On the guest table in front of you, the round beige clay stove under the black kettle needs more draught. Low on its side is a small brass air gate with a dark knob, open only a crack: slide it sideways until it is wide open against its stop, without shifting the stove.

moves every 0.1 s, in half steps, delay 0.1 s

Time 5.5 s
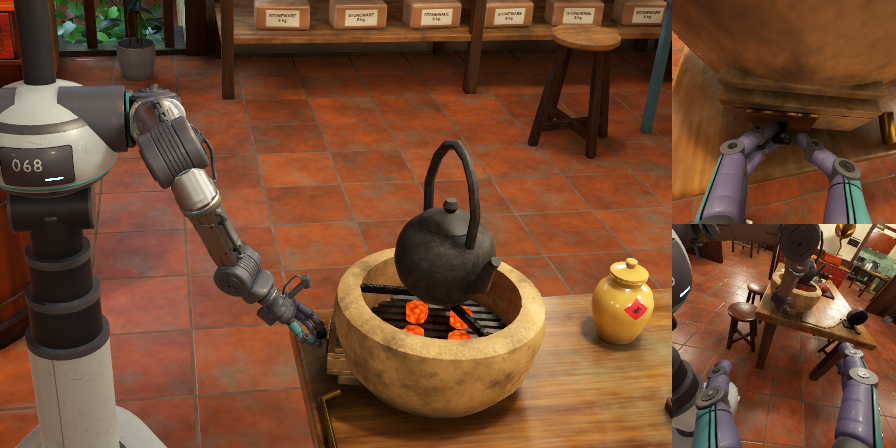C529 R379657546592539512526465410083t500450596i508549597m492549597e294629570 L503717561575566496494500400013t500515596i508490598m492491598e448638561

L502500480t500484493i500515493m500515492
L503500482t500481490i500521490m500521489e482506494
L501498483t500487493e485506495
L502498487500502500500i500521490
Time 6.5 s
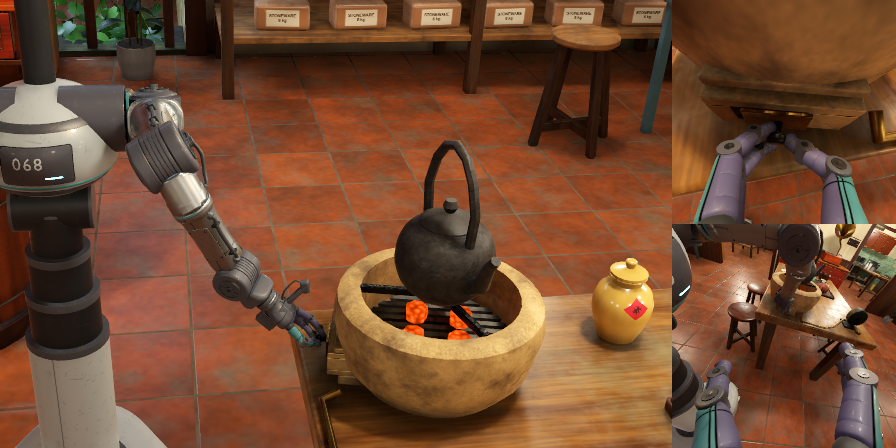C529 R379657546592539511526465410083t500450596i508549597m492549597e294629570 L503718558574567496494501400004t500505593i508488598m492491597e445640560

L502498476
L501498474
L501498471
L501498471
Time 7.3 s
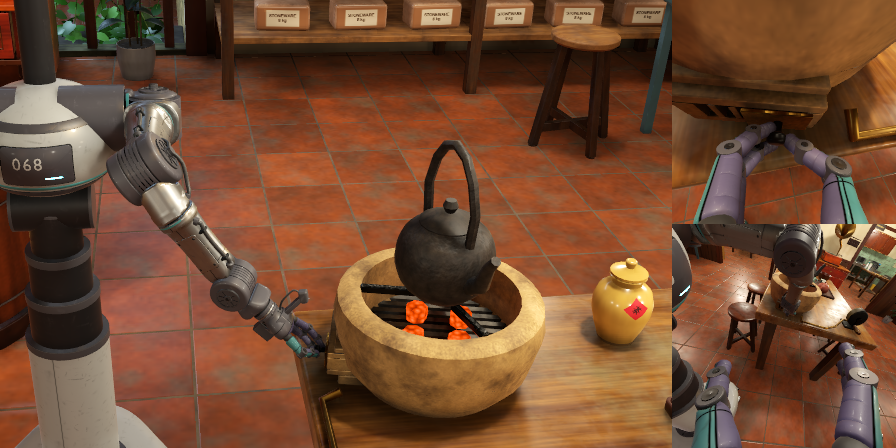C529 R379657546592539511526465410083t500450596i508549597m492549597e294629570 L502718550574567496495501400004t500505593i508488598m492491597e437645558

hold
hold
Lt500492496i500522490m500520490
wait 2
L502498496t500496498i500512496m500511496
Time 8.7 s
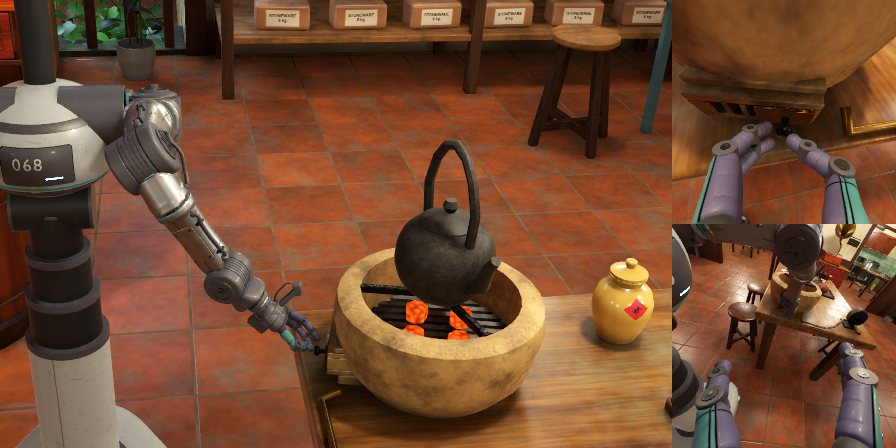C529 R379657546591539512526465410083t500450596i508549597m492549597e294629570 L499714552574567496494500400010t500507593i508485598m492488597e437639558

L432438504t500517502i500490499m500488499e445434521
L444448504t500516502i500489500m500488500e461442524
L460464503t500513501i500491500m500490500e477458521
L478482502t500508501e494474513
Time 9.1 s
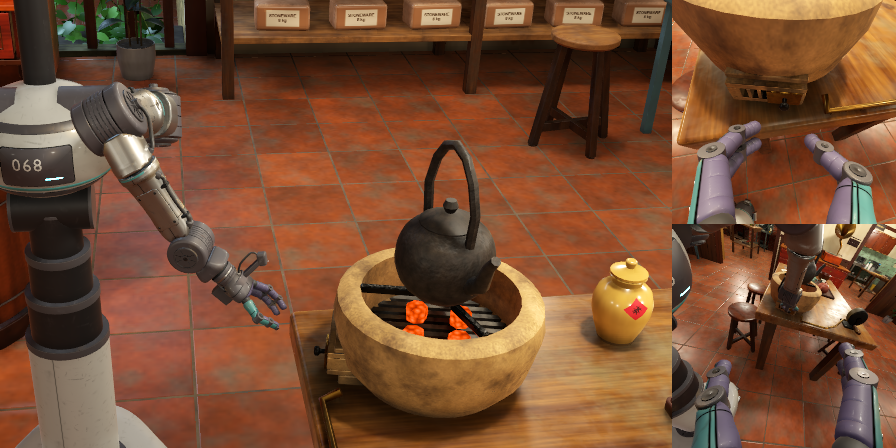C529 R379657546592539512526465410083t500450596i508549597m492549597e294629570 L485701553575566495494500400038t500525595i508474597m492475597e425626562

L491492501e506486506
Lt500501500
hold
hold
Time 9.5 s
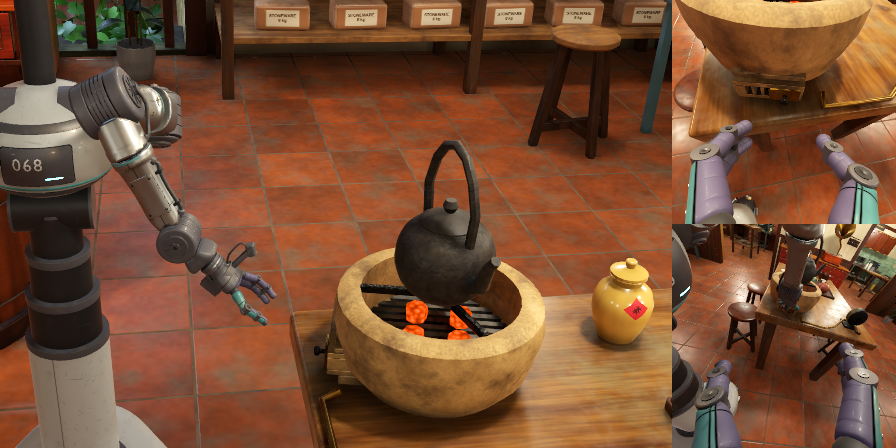C529 R379657546592539511526465410083t500450596i508549597m492549597e294629570 L482699553574567495494500400052t500532596i508469597m492469597e425622564

hold
hold
hold
hold
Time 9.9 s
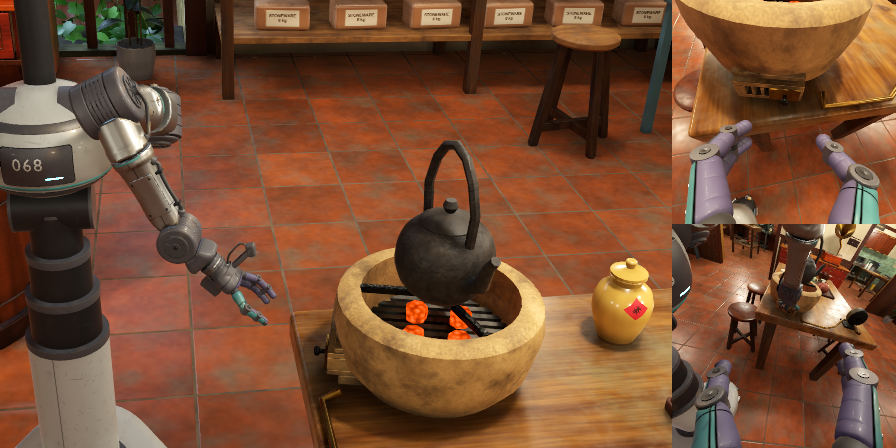C529 R379657546592539511526465410083t500450596i508549597m492549597e294629570 L482699553574567495494500400052t500532596i508469597m492469597e425622564

hold
hold
hold
hold
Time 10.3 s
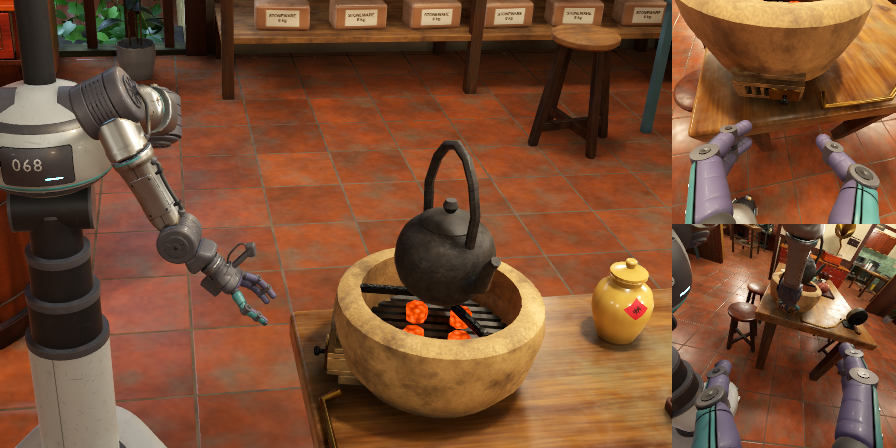C529 R379657546592539511526465410083t500450596i508549597m492549597e294629570 L482699553574567495494500400052t500532596i508469597m492469597e425622564

done
